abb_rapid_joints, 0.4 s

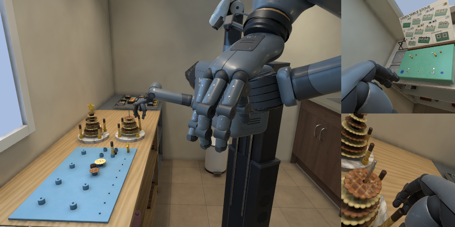R joints -42 29 46 116 37 -64 30, 210 -687 122, 8 3 -100, 52 -85 1, 37, tips 17 21 124, 26 76 125, 6 73 125, -13 40 64. L joints 80 139 -62 114 -71 72 -160, 393 441 476, 0 0 -100, -94 -34 0, 96, tips 17 13 122, 29 -106 123, 6 -107 125, -18 -107 121. Torso joints 740. Base. Camera 599 706 596, -38 -87 -30, -92 40 1
T_ROB_R: MoveAbsJ [-42.4,29.2,46.5,116.0,37.1,-63.7,30.5], vmax, fine, tool0;
T_ROB_R: g_MoveTo 37.4;
T_ROB_R: Set_thumb [17.4,20.7,123.7];
T_ROB_R: Set_index [26.2,76.3,125.1];
T_ROB_R: Set_middle [5.6,73.0,124.7];
T_ROB_R: Set_ring [-13.1,40.1,64.5];
T_ROB_L: MoveAbsJ [80.2,139.3,-61.8,113.8,-71.4,71.7,-160.0], vmax, fine, tool0;
T_ROB_L: g_MoveTo 96.0;
T_ROB_L: Set_thumb [16.9,12.6,122.0];
T_ROB_L: Set_index [29.1,-106.0,123.5];
T_ROB_L: Set_middle [5.6,-106.9,124.6];
T_ROB_L: Set_ring [-18.0,-107.0,121.0];
Set_torso [739.7];
Set_base [0.0,0.0,0.0];

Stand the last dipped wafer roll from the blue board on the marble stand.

T_ROB_R: MoveAbsJ [-43.5,33.3,50.8,126.4,38.5,-75.0,40.0], vmax, fine, tool0;
T_ROB_R: g_MoveTo 44.5;
T_ROB_R: Set_thumb [17.4,16.4,123.6];
T_ROB_R: Set_index [26.2,77.6,125.1];
T_ROB_R: Set_middle [5.6,77.3,125.1];
T_ROB_R: Set_ring [-13.2,40.3,66.2];
T_ROB_L: MoveAbsJ [80.1,139.1,-61.6,113.6,-71.4,71.9,-160.0], vmax, fine, tool0;
Set_torso [738.4];
Set_base [-0.1,0.0,0.0];
